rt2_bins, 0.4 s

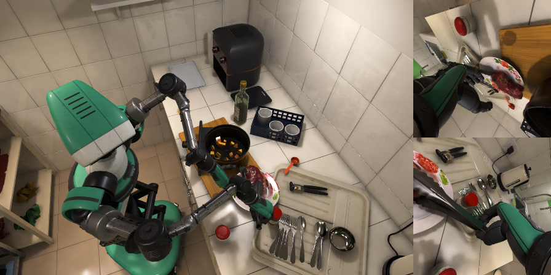R 656 -166 135, -9 -27 -96, 100 -3 -9, 10, tips 15 32 124, 23 57 125, 7 58 125, -10 43 56, -22 42 51. L 563 11 157, 76 46 -46, -18 82 54, 62, tips 15 -8 125, 21 -85 125, 4 -85 125, -12 -86 122, -27 -88 109. Base. Camera 509 -565 1123, -6 63 -77, 100 6 -4

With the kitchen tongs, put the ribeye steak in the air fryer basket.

0 128 128 128 128 128 128 255 128 128 128 128 128 128 128 128 128 128 128 128 128 128 128 122 108 125 162 120 81 91 128 128 128 128 128 128 128 128 128 128 128 128 128 128 128 128 128 128
